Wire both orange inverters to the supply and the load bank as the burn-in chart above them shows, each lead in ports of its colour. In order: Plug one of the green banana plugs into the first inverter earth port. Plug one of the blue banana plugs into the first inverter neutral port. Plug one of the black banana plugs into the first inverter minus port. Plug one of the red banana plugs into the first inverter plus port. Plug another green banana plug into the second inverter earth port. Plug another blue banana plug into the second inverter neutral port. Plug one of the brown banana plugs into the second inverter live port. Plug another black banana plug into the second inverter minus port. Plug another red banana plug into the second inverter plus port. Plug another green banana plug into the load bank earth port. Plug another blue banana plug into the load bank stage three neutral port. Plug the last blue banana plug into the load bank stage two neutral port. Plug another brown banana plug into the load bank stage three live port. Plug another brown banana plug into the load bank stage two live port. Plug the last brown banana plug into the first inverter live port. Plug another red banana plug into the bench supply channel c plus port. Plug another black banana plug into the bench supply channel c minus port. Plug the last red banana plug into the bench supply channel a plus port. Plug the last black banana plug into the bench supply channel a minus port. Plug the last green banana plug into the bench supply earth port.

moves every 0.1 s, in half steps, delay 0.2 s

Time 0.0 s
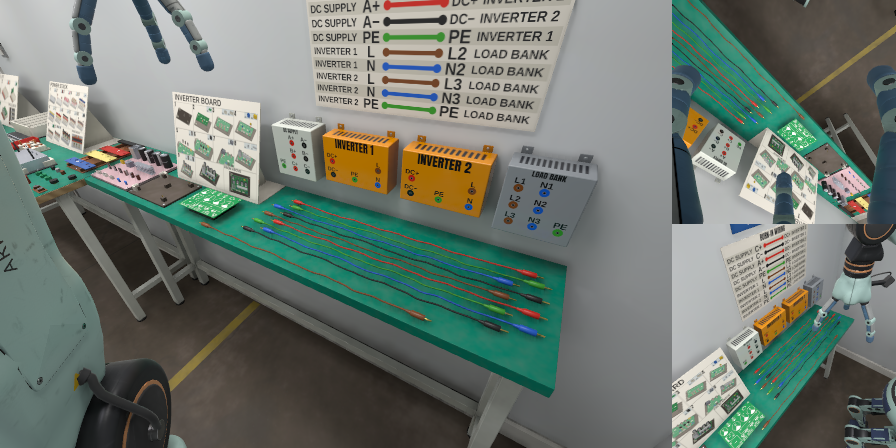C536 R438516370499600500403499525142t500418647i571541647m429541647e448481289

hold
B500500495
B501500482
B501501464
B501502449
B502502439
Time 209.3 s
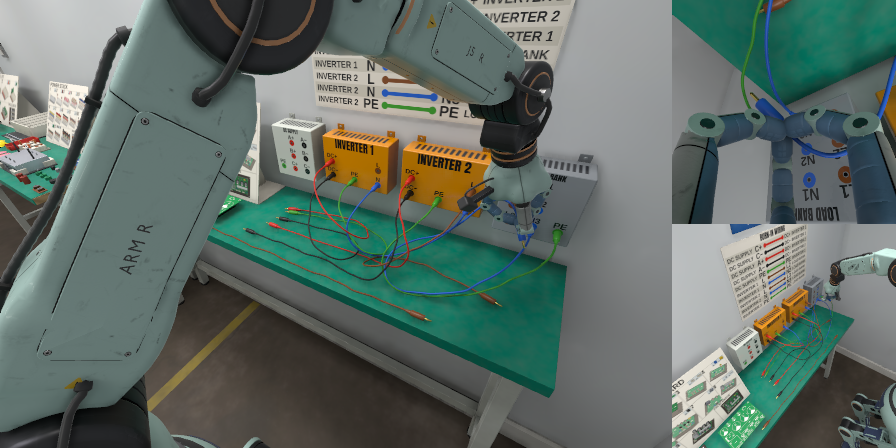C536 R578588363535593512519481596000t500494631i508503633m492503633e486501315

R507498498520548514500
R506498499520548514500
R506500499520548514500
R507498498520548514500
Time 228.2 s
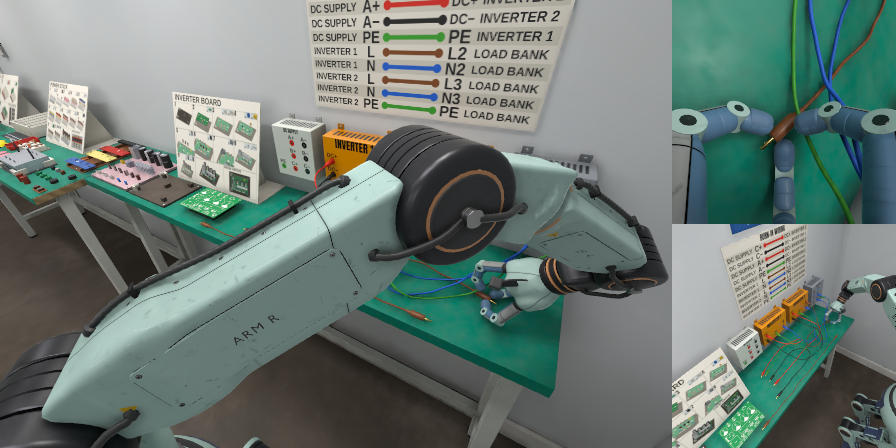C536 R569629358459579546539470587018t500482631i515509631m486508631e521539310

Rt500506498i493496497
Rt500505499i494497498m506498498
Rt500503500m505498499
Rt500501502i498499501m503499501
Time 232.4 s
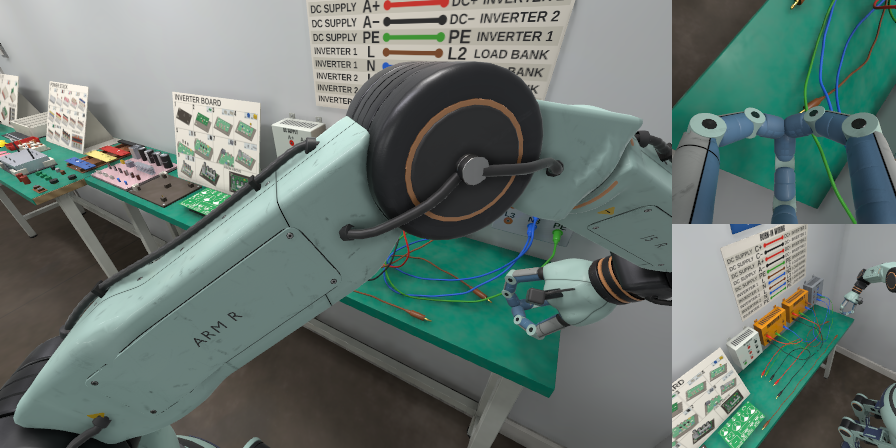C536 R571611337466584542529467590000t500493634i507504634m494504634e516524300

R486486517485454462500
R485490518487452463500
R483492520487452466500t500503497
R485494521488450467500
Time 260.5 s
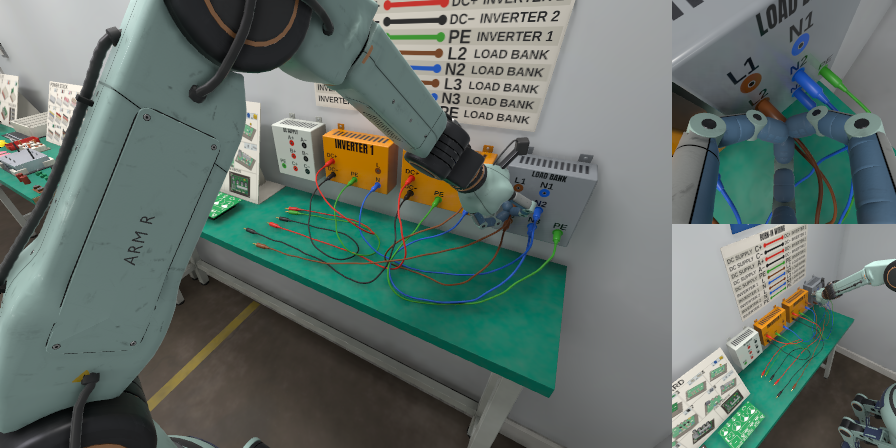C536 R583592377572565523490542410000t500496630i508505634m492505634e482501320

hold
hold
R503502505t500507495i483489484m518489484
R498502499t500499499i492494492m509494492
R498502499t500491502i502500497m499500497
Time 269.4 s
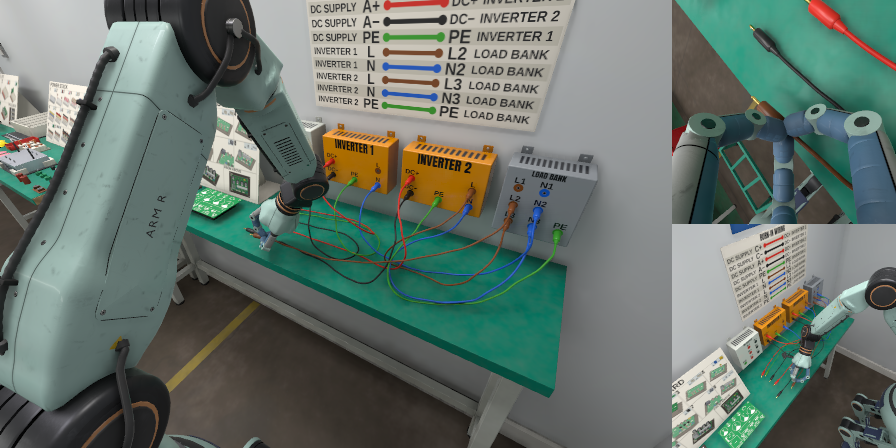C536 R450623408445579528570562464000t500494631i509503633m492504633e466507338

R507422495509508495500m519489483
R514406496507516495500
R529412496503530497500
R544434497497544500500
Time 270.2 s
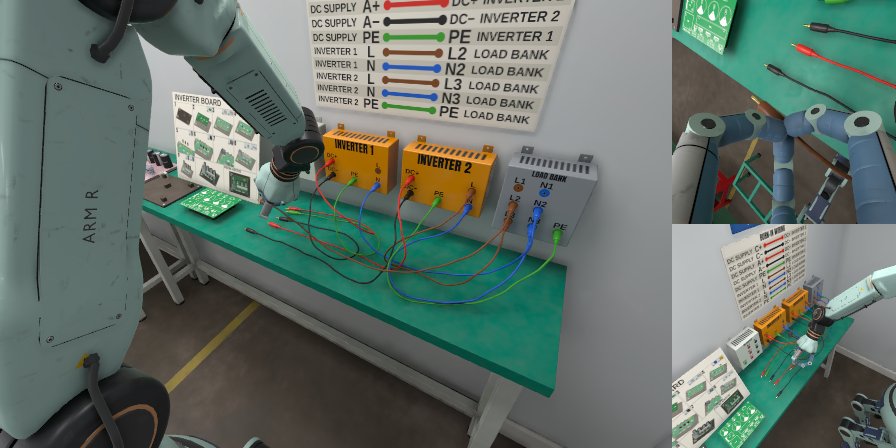C536 R458598407458579545560561449000t500494631i509503633m492504633e460491318

R570484504494550508500
R570484504495550506500
R570484504496550507500
R571484505498550509500
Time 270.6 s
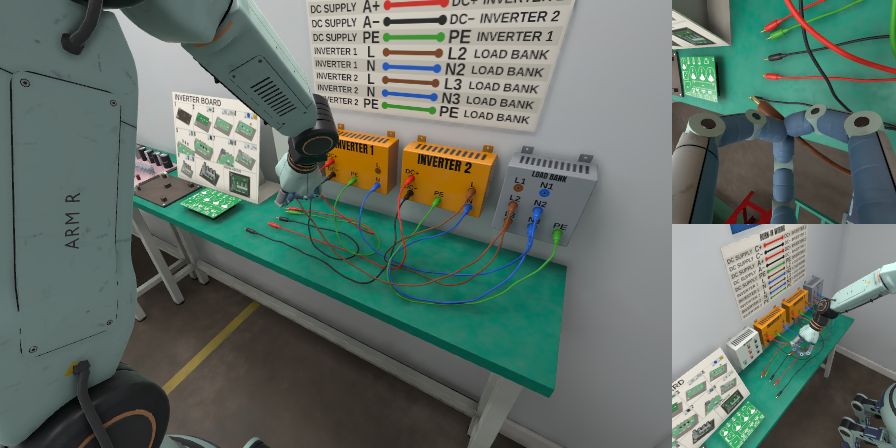C536 R475593407473580554528560425000t500494631i509503633m492504633e460489313

R573486506499550510500
R573486506501550511500
R572486508503550513500
R569486508503548513500
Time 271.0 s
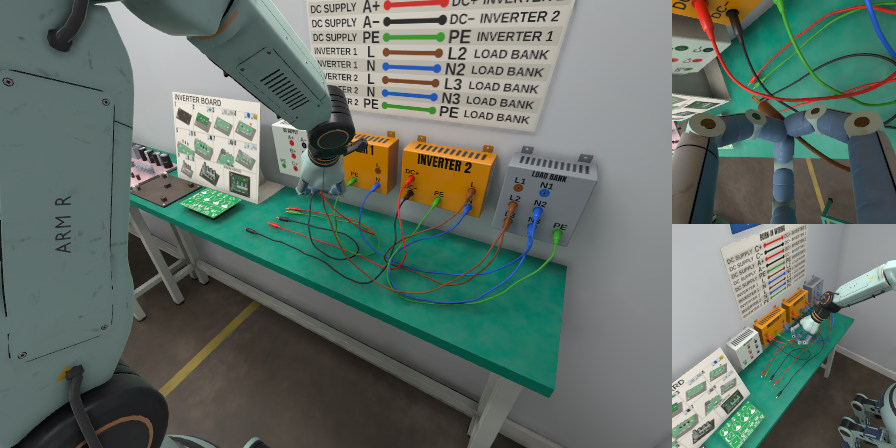C536 R491589408489579560493560420000t500494631i509503634m492504634e461489311

R569488511504550514500
R562494513504548514500
R554500516504542514500
R543506517505534512500
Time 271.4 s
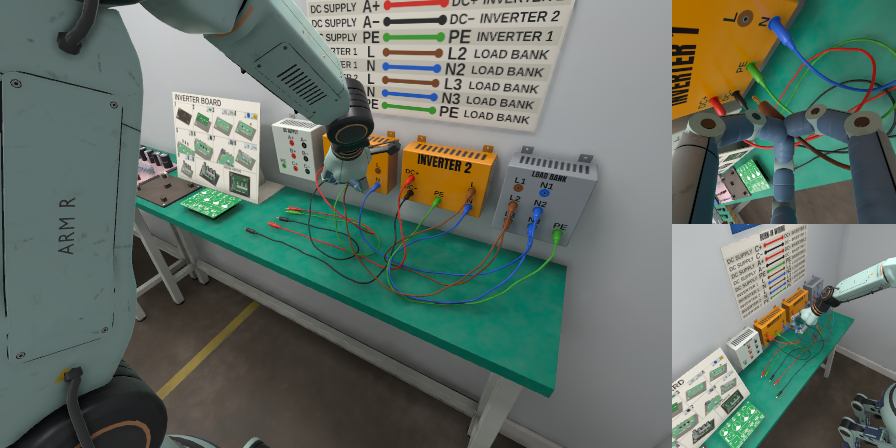C536 R507586410504577563458559431000t500494631i509503634m492504634e463489312

R532512518502520507500
R520516517
R509512510
hold
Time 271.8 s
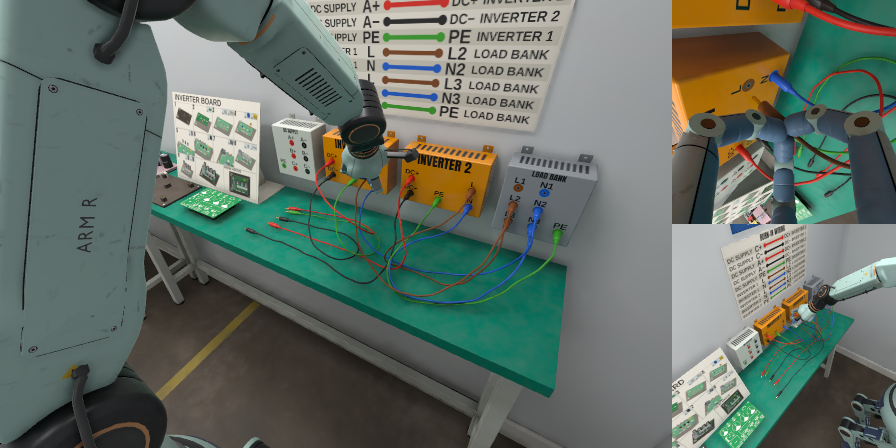C536 R517587413512576563437555446000t500494631i509503634m492505634e466492316

hold
R500498500
R500500503
R501500508503502500500
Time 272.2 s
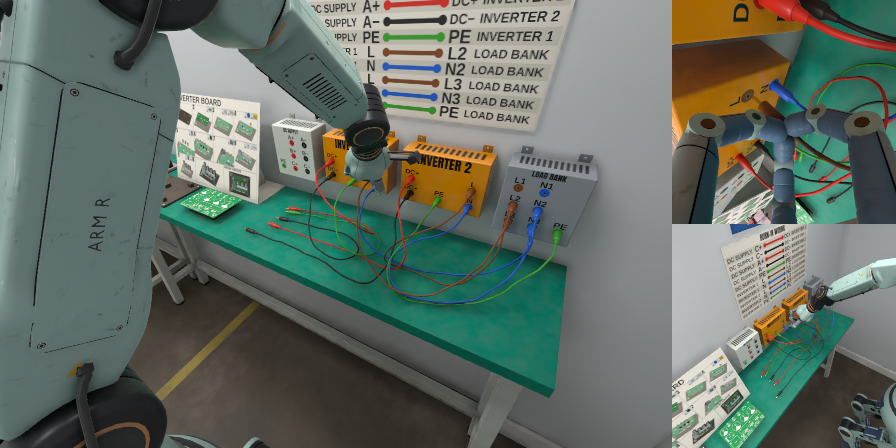C536 R519589415513576563437556446000t500494631i509504634m492505634e467493318

R498502514504502498500
R497502513
R498502509
R498504506
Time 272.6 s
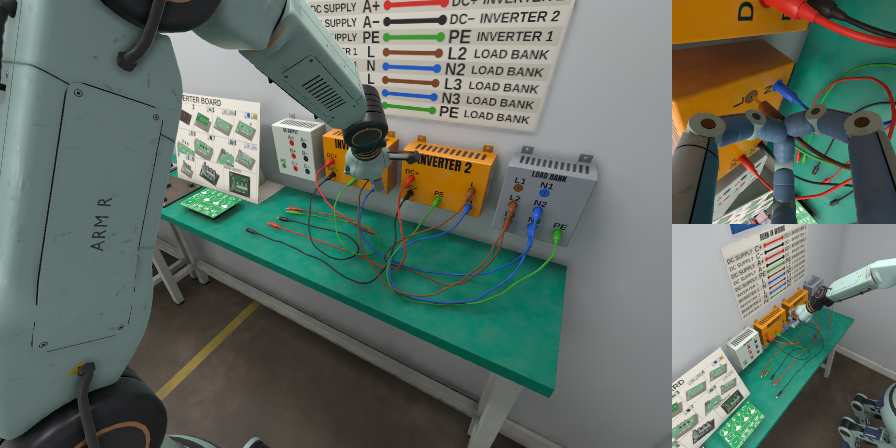C536 R519589416514575564437557447000t500494630i509504634m492505634e468494318

R498504506
R498504506
R499504507
R502502510
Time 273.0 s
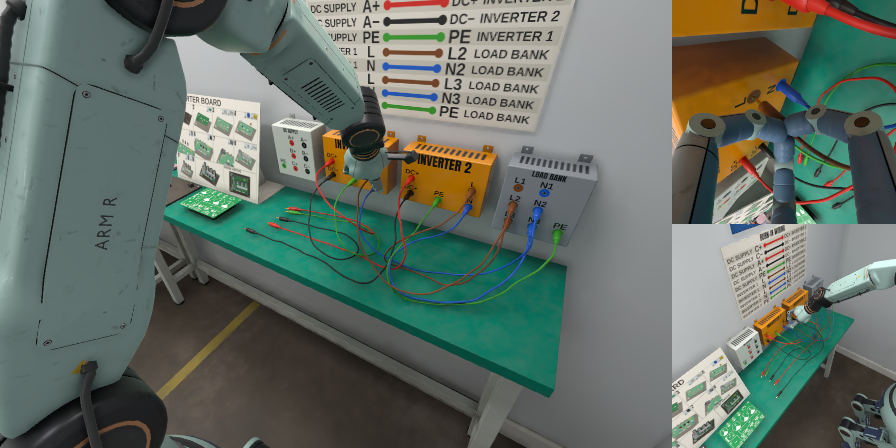C536 R518590418514575565437557447000t500494630i509504634m492505634e468494319

R505500509
R508500509
hold
Rt500509493
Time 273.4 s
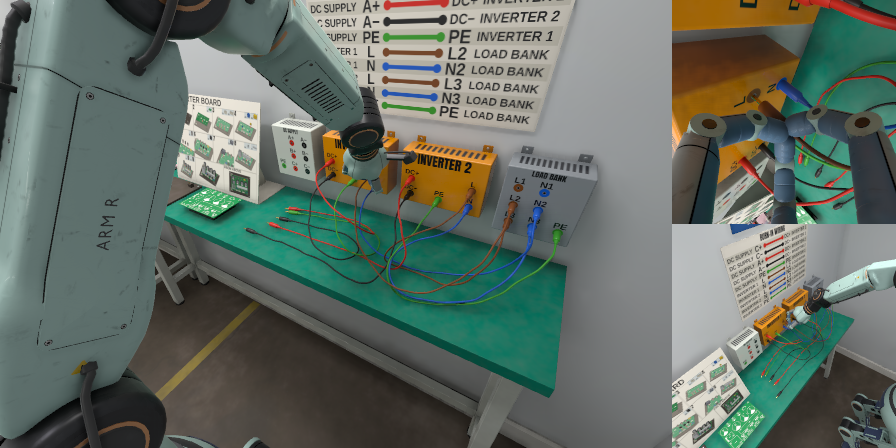C536 R518590419514575564437557447000t500495630i509505634m492505634e468495320

hold
hold
R503498503
R501498498
R501498493
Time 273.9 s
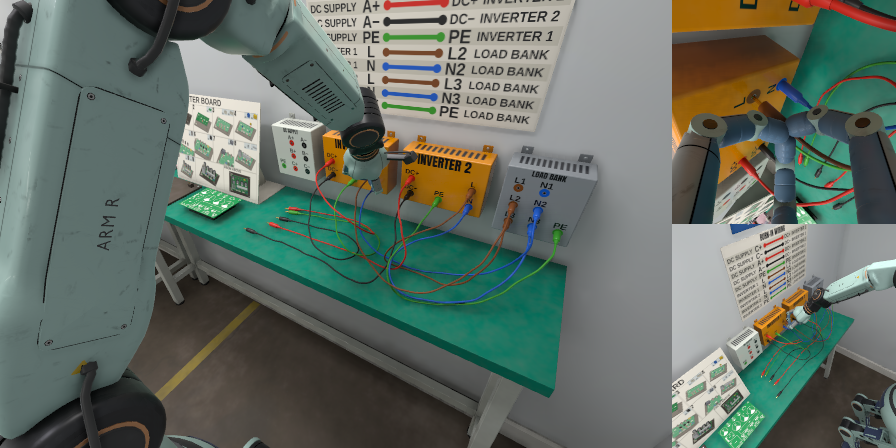C536 R518590419514575564437557447000t500496630i509505634m492506634e468495320

R500496487t500510493
R500494487
R504494493
R503496497
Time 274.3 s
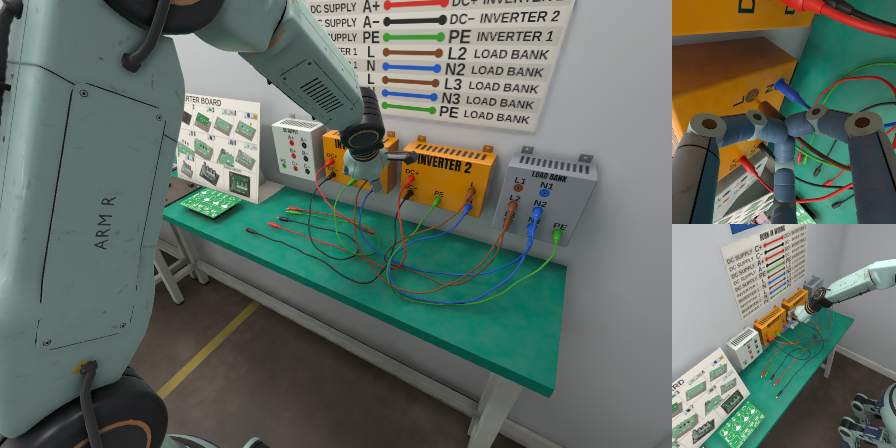C536 R518589417514575565437557447000t500495630i509504634m492505634e468494319

R501498498
hold
hold
R501502506499496502500
R502504510495494503500
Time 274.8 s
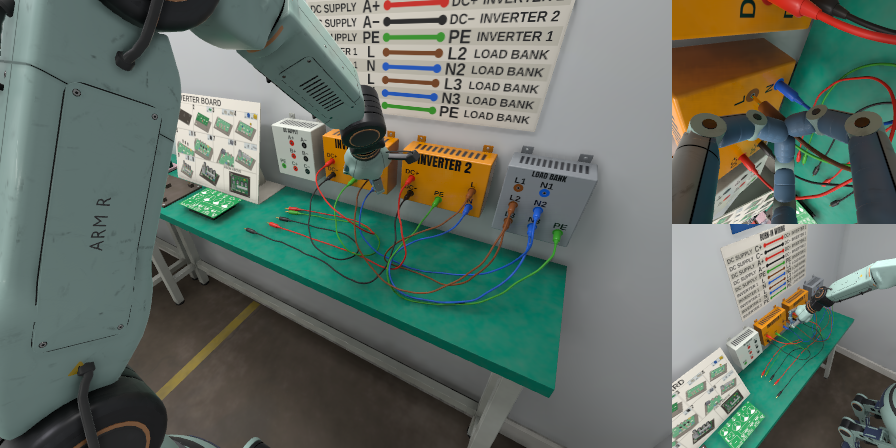C536 R518589416514575565437557447000t500495630i509504634m492505634e467493318

R502506510
R499506507
R496504507
R496504507
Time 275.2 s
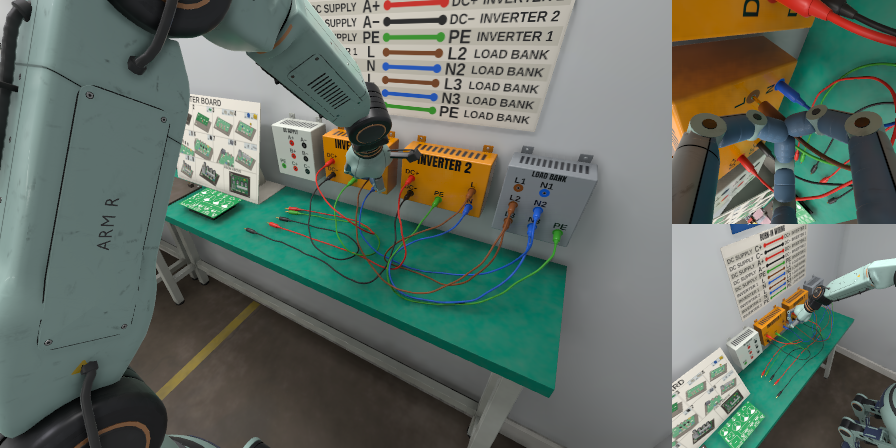C536 R519589418511577563438555444000t500495630i509504634m492505634e469495320

R501504508
R505500507
R505498507
hold
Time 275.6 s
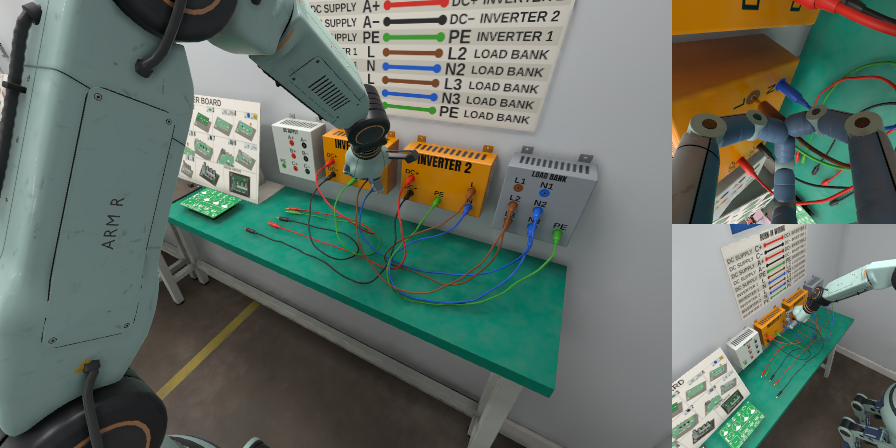C536 R518590419511577563438555444000t500495630i509504634m492505634e469495321

hold
hold
R503500505
R506500508
R508502512
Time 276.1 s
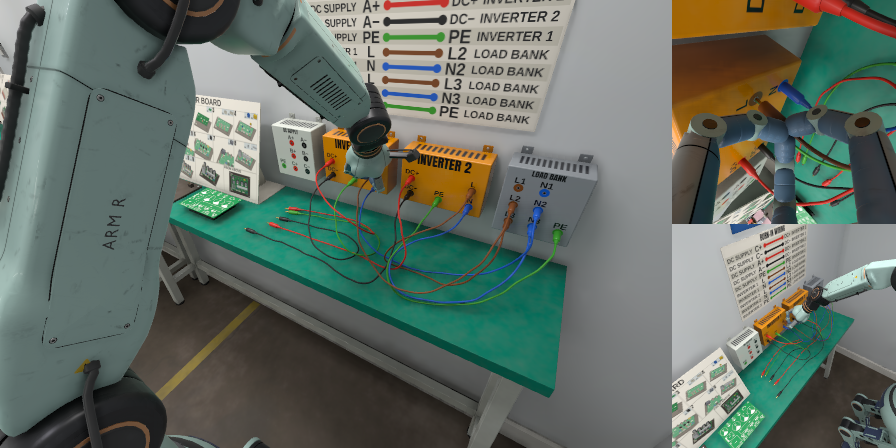C536 R518590420511577563438555444000t500496630i509504634m492505634e469496321

R508502512
R510500513
R512500517i480489482
R512500517m520487482
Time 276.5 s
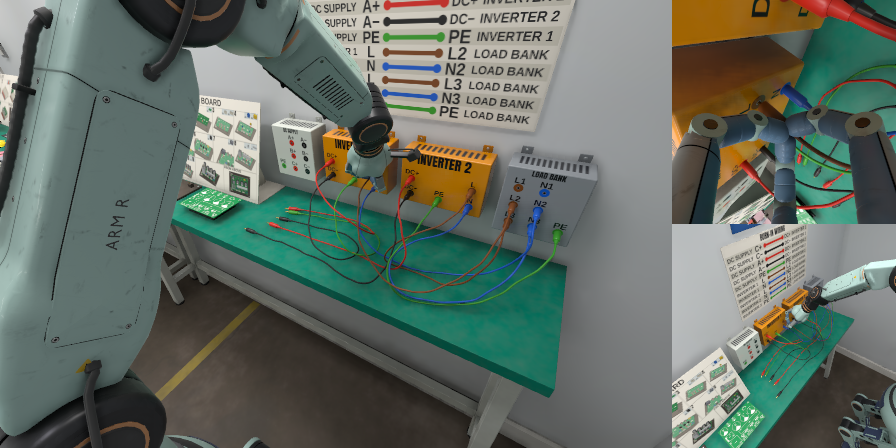C536 R519590421511577563438555444000t500496630i509505634m492506634e470496322

R508502515
R510500513
R510502513
hold
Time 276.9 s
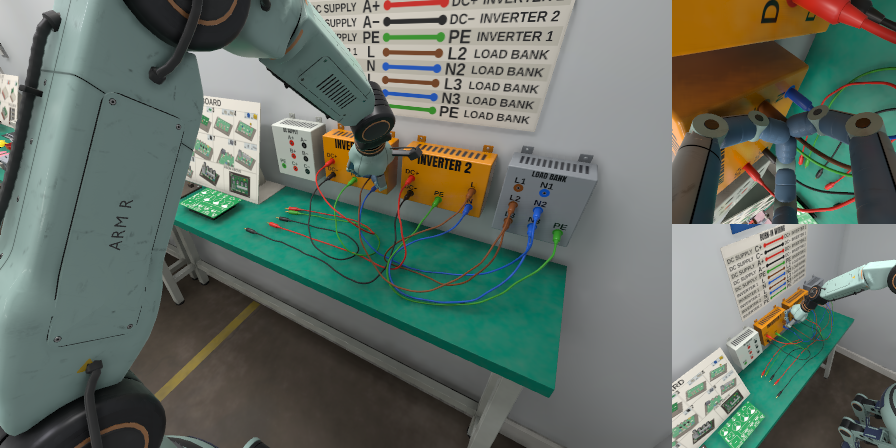C536 R520590422511577563438555444000t500497630i509506634m492507634e471497323

hold
R505502507t500507494i482489484m518487484
R500502500t500499498i491494491m509492491
R500502500t500490502i501500497m498499497
R500500500t500488503i505503499m494502499
